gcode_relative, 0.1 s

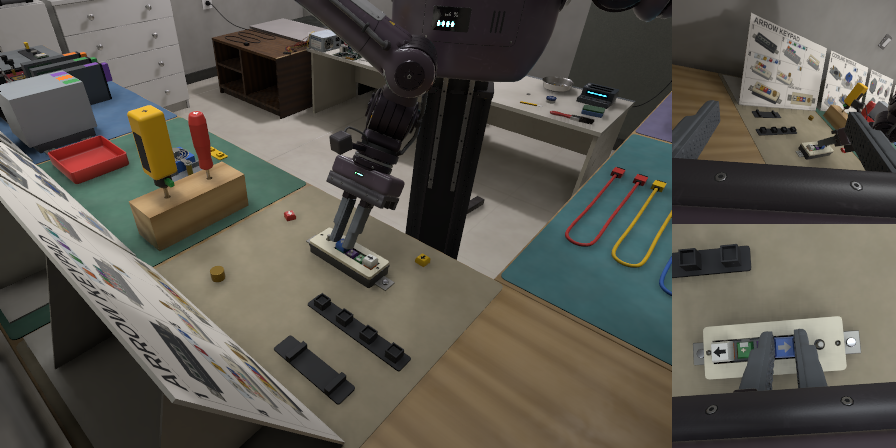R 456 -143 44, 45 -24 -86, -47 -88 0, 17. L 527 300 272, 44 -90 -7, -82 -43 39, 110. Camera 1012 -11 501, -77 -20 -60, -25 97 0

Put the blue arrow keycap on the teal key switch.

T1 G91 G1 X0.6 Y-0.1 Z0.9 A-0.1 B-0.1 C0.0 S26.8
